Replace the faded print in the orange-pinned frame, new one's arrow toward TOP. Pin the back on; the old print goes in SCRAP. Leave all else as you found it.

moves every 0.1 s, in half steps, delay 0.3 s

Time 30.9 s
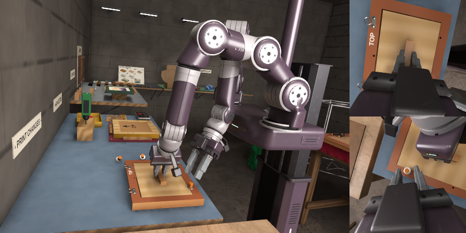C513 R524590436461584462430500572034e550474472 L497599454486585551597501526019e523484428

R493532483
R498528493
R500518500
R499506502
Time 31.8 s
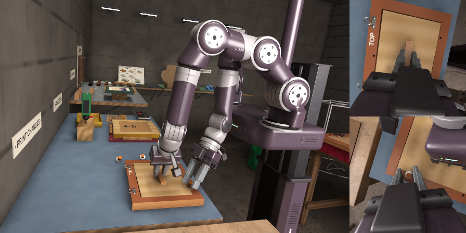C513 R522597433461584462430500571030e549482468 L497599454486585551597501526019e523484428

hold
R500498500
R500486500
R500472500
R500460500
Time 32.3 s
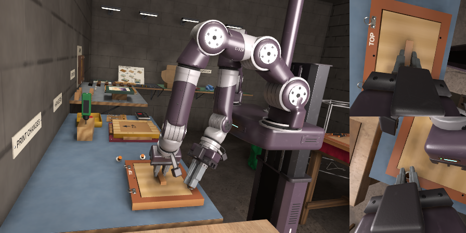C513 R522597433461584462430500572013e549482468 L497599454486585551597501526019e523484428

R500460506501500498500
R499468529507500490500
R497474554515500480500
R495482574521500473500
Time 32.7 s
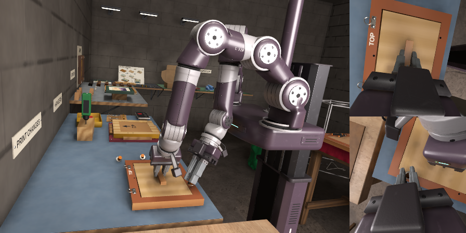C513 R522593433461584462430500571013e549477470 L497599454486585551597501526019e523484428

R492490584524502472500
R489496585522504469500
R486498584521508467500
R479502586519510468500
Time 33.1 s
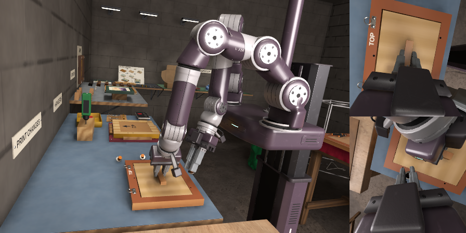C513 R522587443472591470430502571013e545468478 L497599454486585551597501526019e523484428

R475506584517512468500
R470508585515514467500
R462510584516516469500
R451514585521516475500
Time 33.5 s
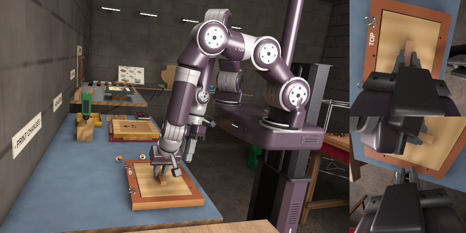C513 R518586460492598484434507575013e535464488 L497599454486585551597501526019e523484428

R440518588524516483500
R431522585524516491500
R427528577520516496500
R423534570515520499500
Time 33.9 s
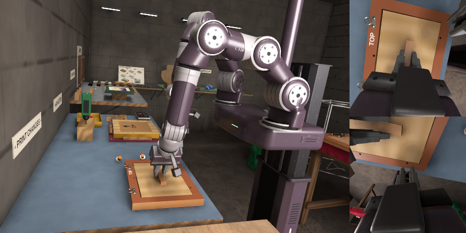C513 R510588478513599495445511583013e521467497 L497599454486585551597501526019e523484428

R428540561508524501500
R447544548504520501500
R470542534504512501500
R489538520502506501500
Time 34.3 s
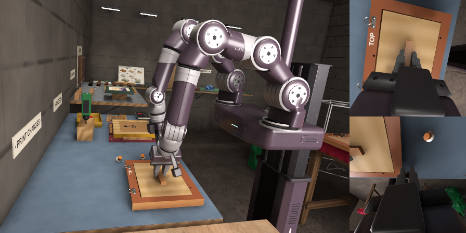C513 R494593494519598507457502590013e508474504 L497599454486585551597501526019e523484428

R502530507
R504518501
hold
hold
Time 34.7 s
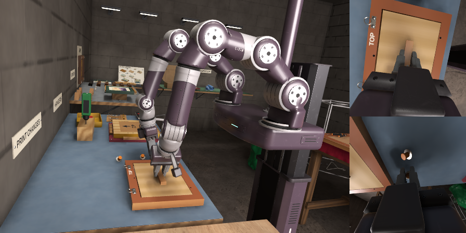C513 R486602502520598507466500594013e501483508 L497599454486585551597501526019e523484428

hold
R500500500501500498500 L503498503
R500502500501500498515 L501480503
L491458495498498499500
R502498501 L475446486500496500500
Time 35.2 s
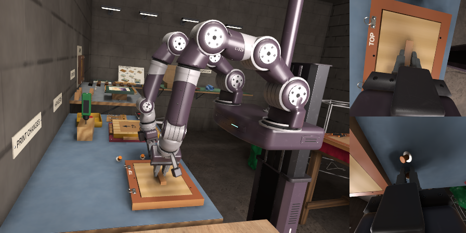C513 R487605502520598507466500594013e500485508 L497599454486585551597501526019e523484428

R502478501501500504500 L448450471500492500500
R501456496501496504500 L422458456500490500500
R502452488503484509500 L408470447502488501500
R502462480505474516500 L406482447502486501500
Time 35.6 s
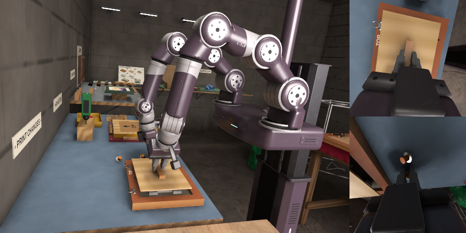C513 R487605502521598507466500594013e500485508 L494592452486585550596500527019e525478429

R504470474507468519500 L404490446499486502500
R504476474505466518503 L404498446499486502500
R502482473503468518500 L406508447499486502500
R503484472503468518506 L405520448499486502500
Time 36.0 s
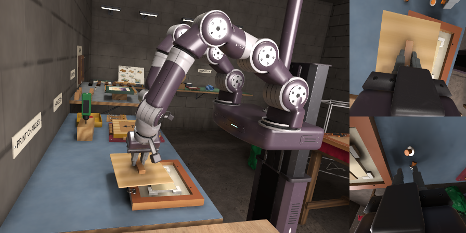C513 R487596499512599511457496590028e506476506 L476586442482585550594499535019e523479424

R503486470499466516500 L412538453499486504500
R504486468495466515506 L423552458499488504500
R505486464490466511500 L448558473501492503500
R505488464487468508508 L473556487501494503500
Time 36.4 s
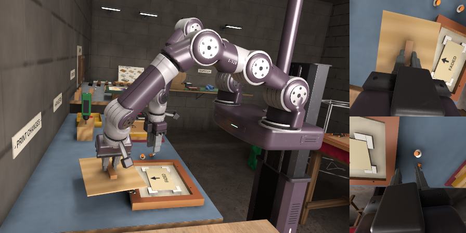C513 R487591493495599515438486577037e514471500 L455588430478585547590499544019e518493419

R507490465483468507500 L489546496
R510490463482468505508 L497532501
R510490461480466504500 L501518503499500502500
R511492459480466504508 L501506503499500502521
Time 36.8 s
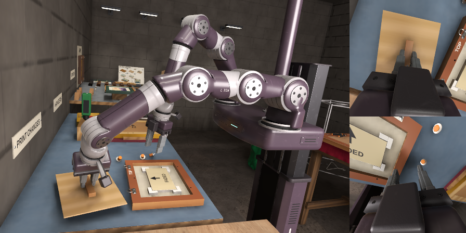C513 R487589485483598506422483560051e519468499 L443600423475585546587499549019e515516417

R511492459480468504500 L504500501
R511492459480468504509 L504496501
R510494461479468506500 L503478503
R512496462479470506508 L505456504500500500509
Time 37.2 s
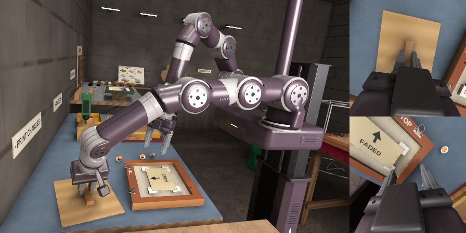C513 R489587476481597488410487541067e521466499 L443604423474585546587500549034e515522417

R514494458478470503500 L519438506
R517494455477470499507 L535430509500500500531
R517498453478470495500 L546432513
R516500451479470493503 L550436514501502498516
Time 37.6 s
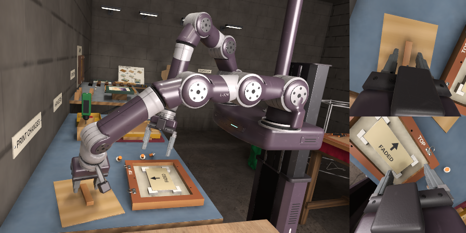C513 R491585467482593469403488520084e521466500 L443600423474585546587500550049e515516417

R518502451480468489500 L550442514
R520508452483468486500 L548450515
R518522457489470488500 L532470510
R515530465493474489500
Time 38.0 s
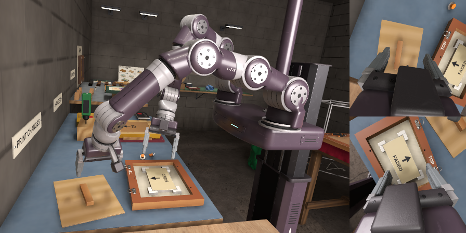C513 R494585456493588452400491499094e517469498 L451586425473585546587501550094e518494417

R508522482496484492500
hold
hold
R503498503
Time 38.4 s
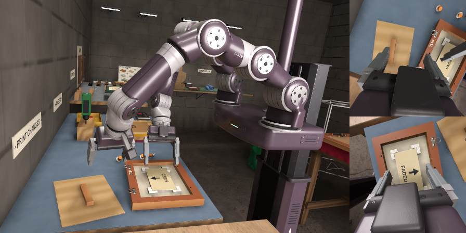C513 R498589447512583446403499477094e512477494 L458579427474585546587500550094e522485418

L503496503
hold
hold
R503498503
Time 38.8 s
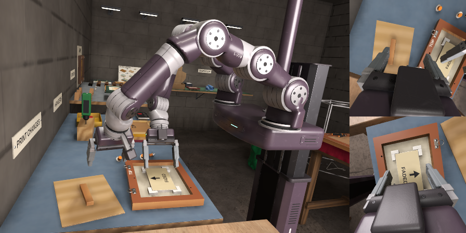C513 R498590446515583446403500474094e511478494 L457580427474585546587500549094e522485418

hold
hold
R502498501
hold
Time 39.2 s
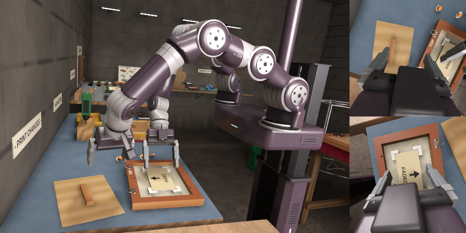C513 R498590446515583446403500475094e511478494 L457579427474585546587500549094e522485418

R501514503
R500538506
R498550506
R499546504
R501530503
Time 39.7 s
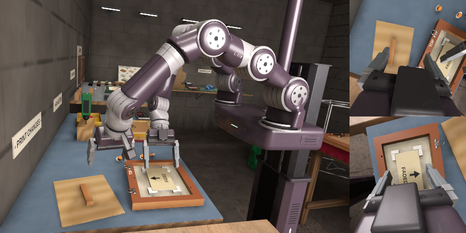C513 R498591446515583446403500475094e510479494 L458579427474585546587500549094e522485418

hold
hold
hold
hold
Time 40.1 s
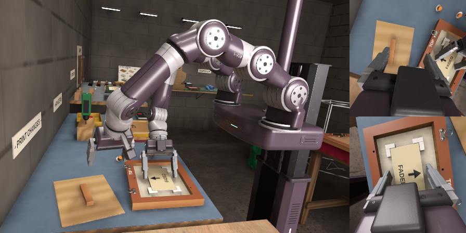C513 R498601447515583446403501474094e507488492 L457580427474585546587500549094e522485418

R501498503500500500481
hold
hold
hold
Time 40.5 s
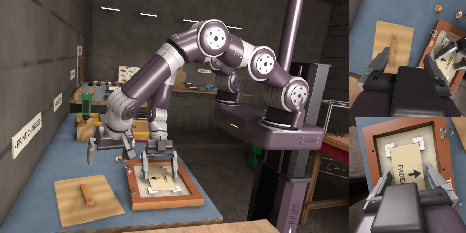C513 R498601447515583446403500475094e507488492 L458579427474585546587500549094e522485418

R502492501
R502480501500500500495
R500470506
R497462516499502502500
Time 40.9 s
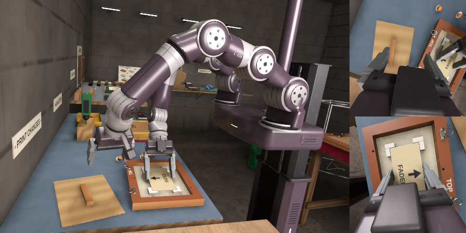C513 R498601447515583446403500475079e507488492 L457579427474585546587500549094e522485418

R493456535497504501500
R487452559498504499500 L501498503
R481454578497502497500
R477460591497502497500
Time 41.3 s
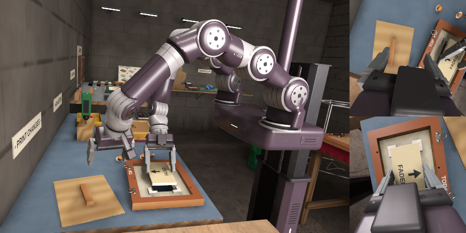C513 R497594449513583445403499476079e509483494 L457579427474585546587500549094e522485418

R478468596497502497500
R476474600496502499500
R474480599
R474484599498502499500
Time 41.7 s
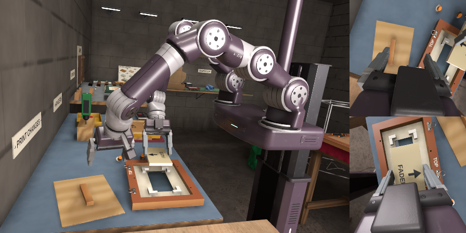C513 R493585466513581443402500478079e507474507 L457580427474585546587500549094e522485418

R474486599497500501500
R474488599497500503500
R476492595497498503500
R477494585499498504500
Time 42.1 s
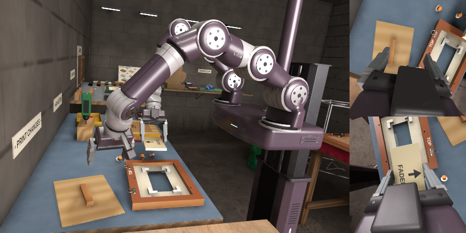C513 R487581487512580441402500479079e503470524 L457579427474585546587500549094e522485418

R484496562501498504500
R493498529501498503500
R500500506
hold
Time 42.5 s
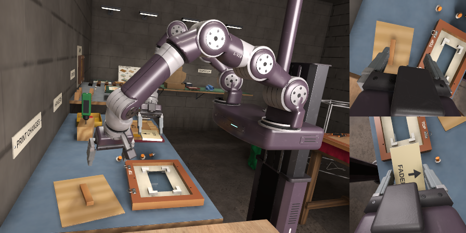C513 R482579506511579439402497478079e502470539 L457579427474585546587500549094e522485418

hold
hold
hold
B501496501
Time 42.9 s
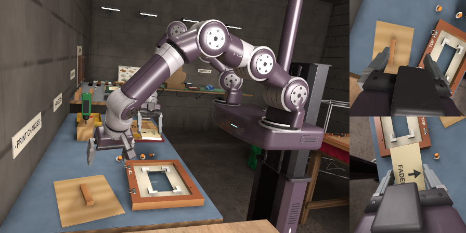C513 R481579508511579440403496477079e502471541 L457580427474585546587500549094e522485418

B502489502
B504481503
B505473504
B507465505
B508458506
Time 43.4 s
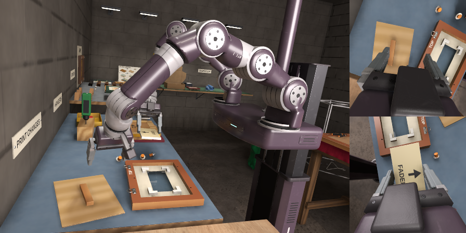C513 R480579510511579440403496477079e501471543 L457580428474585546587500549094e521485420

B510451507
B511447508
B511442509
B512438510
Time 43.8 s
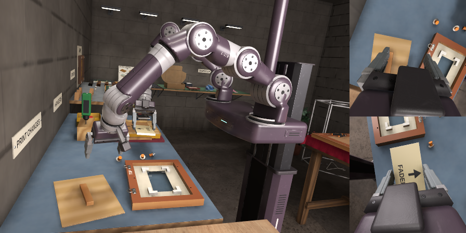C513 R472579523512579440403496476079e494471555 L450580441473585546586500551094e516485432

B513433511
B514432511
B514430510
B514430510
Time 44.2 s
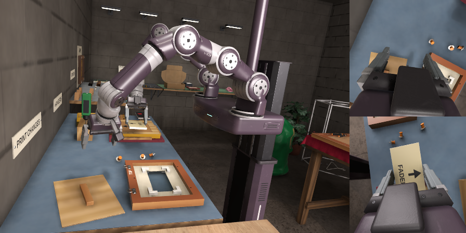C513 R460579543514579440404496473079e481471575 L440579461472585545585500553094e506485453

B514430511
B514432511
B513433510
B512437510
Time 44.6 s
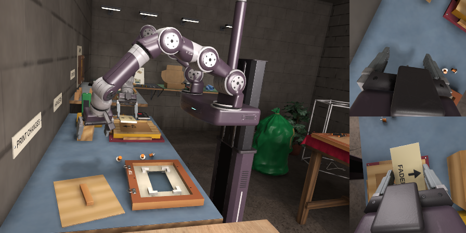C513 R444580567516579441405496470079e465471598 L427580484471585544583500556094e494485477

B512441509
B511446508
B510452507
B508458507
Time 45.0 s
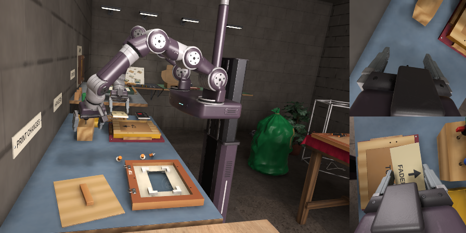C513 R428580591518579441406496467079e445471625 L413579507469585543581500559094e479485506

B507465506
B506471504
B504480503
B502488502
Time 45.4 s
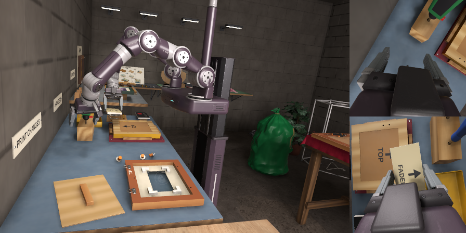C513 R418580603519579442406496465079e436471637 L406580519469585542580500560094e472485517

hold
hold
hold
hold
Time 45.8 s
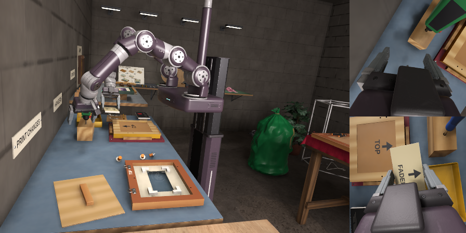C513 R414580609519579442407496464079e431471644 L402579525468585542579500561094e467485525

hold
R463500516500504500500
R427500527500506500500
R408502533502506501500
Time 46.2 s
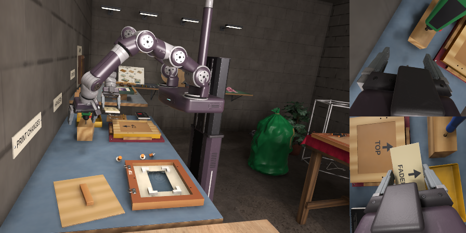C513 R414579608519579442407496464079e431471644 L402579524468585542579500561094e467485525

R404508533504504502500
R405516531506502501500
R409526527508502502500
R431540513508500502500
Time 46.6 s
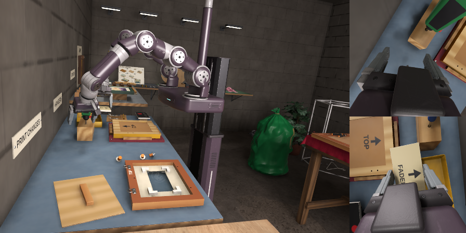C513 R399580614518579442406497467079e427475647 L402579524468585542579500561094e467485525

R455548500507498499500
R479532497504498500500
R495512497
hold
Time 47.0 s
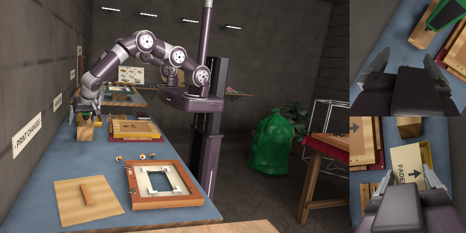C513 R382587618519582446406500466079e420488649 L402579525468585542579500561094e467485525

hold
hold
hold
hold
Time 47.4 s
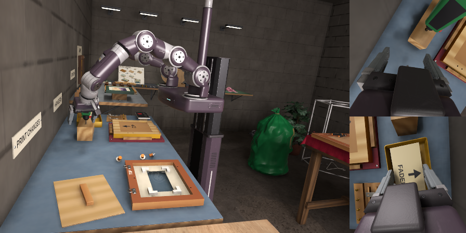C513 R380590618519583447406500466079e418494648 L402579524468585542579500561094e467485525

R503496499
R503496499
hold
hold
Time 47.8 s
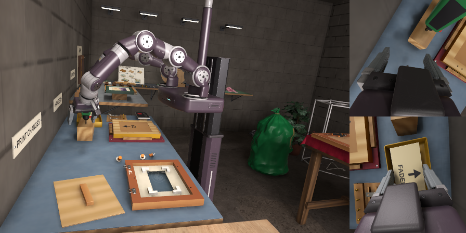C513 R380590618519583447406500466079e418494648 L402580524468585542579500561094e467485525

R501520498 L537502516
R502540496500502500500 L571506532502502501500
R504542497 L589502550504504502500
R502534501 L589498563504506502500
R502534501 L585494577504506502500
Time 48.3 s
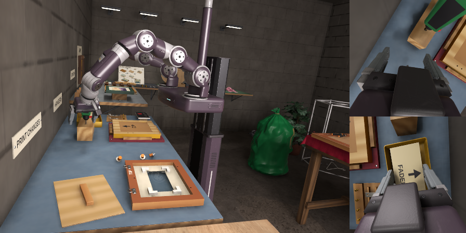C513 R380592617519583447406500466079e418495648 L405580526468585542579500561094e468483525

R502532501 L575494588505506503500
R503520499 L562494597505508503500
R503504499500500500511 L548492603505508503500
L532492607505508503500
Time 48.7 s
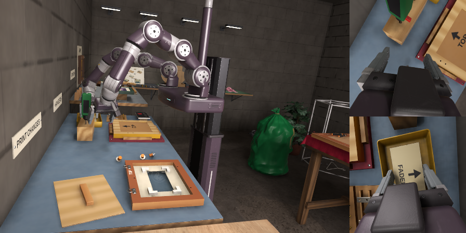C513 R380600617519583447406500467079e416502648 L422580538468583545581500558094e474473529

R503496499 L519494612507508503500
R502468501 L508494613507508503500
R502436501500502500500 L499494613505508503500
R506414501492506494500 L492494612505506503500
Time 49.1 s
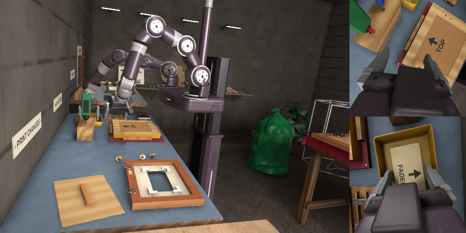C513 R380603617519583447406500466090e416505648 L432579560468581549584500554094e476467540

R512408499484510488500 L484496610505506504500
R513412500477514482500 L475498610505506504500
R514418503475516479500 L469498609505504503500
R514424503473518478500 L466500606505504503500
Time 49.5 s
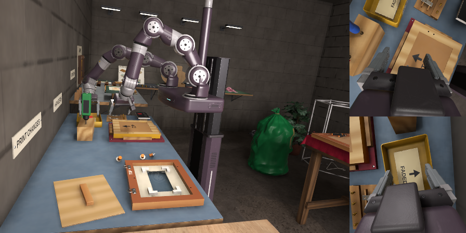C513 R380592617519581445405501468090e418496649 L432578584469579553586500550094e474467555

R514428503473518478500 L464502605505504504500
R514430503471518477500 L464504605
R514432503471518477500 L466508601504502502500
R514434503473518478500 L471512591504502502500
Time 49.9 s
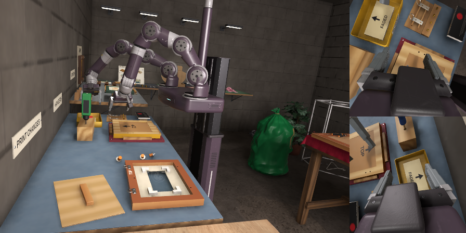C513 R383575618522568430403510479090e420489654 L425579607470577556588500547094e471471570

R514434503472518480500 L481512571
R514434503471518477500 L491506542
R512436503471518477503
R512438503473518478500
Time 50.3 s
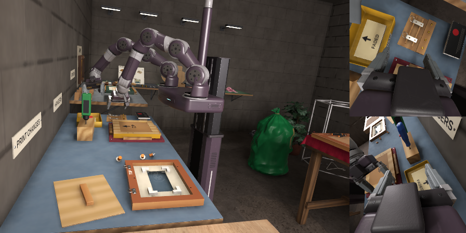C513 R385561619521549415403522489090e423485660 L418581628470576558589501546094e469477582

R513436504472518480500
R513438506470516479500
R510440507471516477500
R510440507473518478500
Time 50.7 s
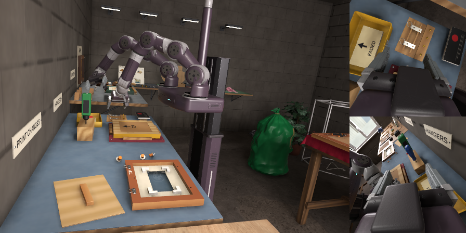C513 R387548619514528405407536497093e425482664 L416582633470576558589501546094e469480586

R510440507472518480500
R512440508472518480500
R510446507474516481500
R506466505484510488500
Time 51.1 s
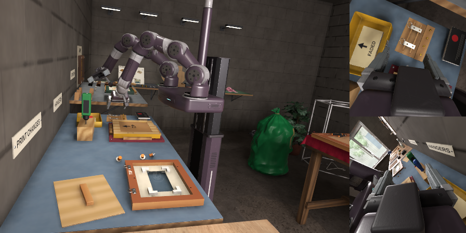C513 R389535621504507400414550500093e428478667 L416582633470575558589501546094e468480586

hold
hold
hold
hold
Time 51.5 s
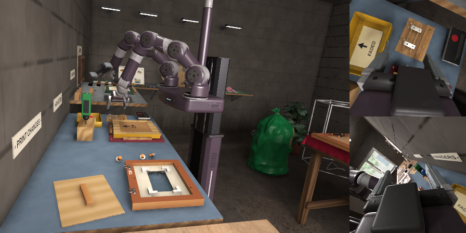C513 R391525623493490401421561500093e431474669 L417582633469575558589501546094e468480586

hold
R506498496 L505498498
R508498497 L505496498
hold
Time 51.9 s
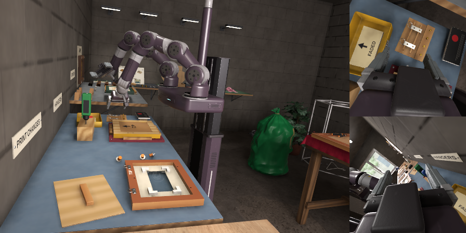C513 R391525623493489401421561499093e431474669 L416582633469575558589501546094e468480586

L504498497
hold
hold
B496500498
B485502491
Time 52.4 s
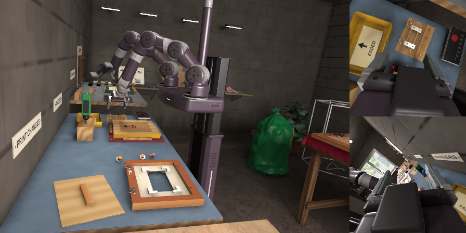C513 R391525623493489401421561499093e431474669 L417582633469575558589501546094e469479585

B469503482
R514492502 B455505474
B448506470
B447506468
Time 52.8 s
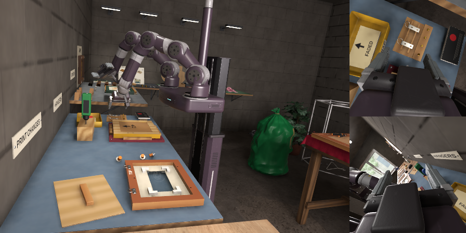C513 R394526626491490401421562501093e435474670 L420583636471575559590500544094e471479587

L500500496 B453505471
B464504478
B479503487
hold
